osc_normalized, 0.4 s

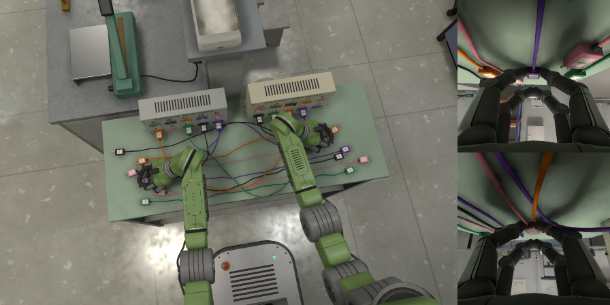R 567 -320 876, -7 -73 -68, 100 -9 0, 10, tips 18 -17 146, 18 8 145, -18 4 147, -18 -5 147. L 522 349 877, 0 73 -69, -100 0 0, 17, tips 19 16 146, 18 -17 146, -18 -5 146, -18 4 146. Base. Camera 280 91 2014, 25 -4 -97, -17 -99 0

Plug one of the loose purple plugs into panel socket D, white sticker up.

[0.008, 0.027, 0.139, -0.001, 0.001, 0.074, 1.00, -0.001, -0.082, 0.048, 0.000, 0.112, 0.094, 0.000, 0.105, 0.100, 0.000, -0.107, 0.095, 0.012, -0.025, 0.141, 0.000, 0.002, -0.056, 0.96, 0.000, 0.077, 0.045, 0.000, -0.103, 0.076, 0.000, -0.105, 0.080, 0.000, 0.098, 0.086, 0.000, 0.000, 0.000]
